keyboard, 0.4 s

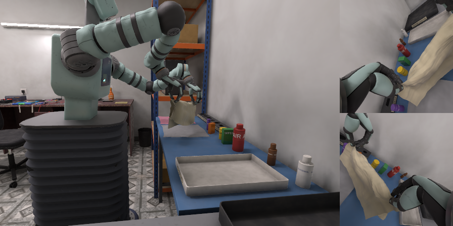R 22 97 811, 0 100 -1, 95 -1 -32, 0, tips 13 36 103, 19 46 105, 4 47 104. L 141 127 976, 0 100 0, -80 0 59, 0, tips 13 -37 103, 18 -47 105, 4 -47 104. Base. Camera 308, 0 19 98, 100 -1 0

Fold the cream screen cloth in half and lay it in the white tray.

R> w1 L> w1
